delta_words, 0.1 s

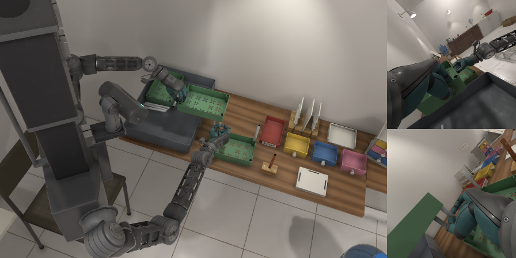R 210 1384 1110, -8 11 99, 100 -2 8, 0, tips 18 37 106, 19 58 108, 7 45 63, -10 43 56. L 16 1315 1186, 30 94 -18, -85 35 39, 0, tips 15 -41 123, 20 -54 125, 4 -52 125, -13 -51 121. Base. Camera 1500, 5 79 61, 100 -6 0

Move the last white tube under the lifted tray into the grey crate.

R left 1 down 5 near 1 tipaway 0t500513493i502488491m500500500r500499501 L near 1 tipaway 0t503464479i498528484m500508496r501506497 B500500500
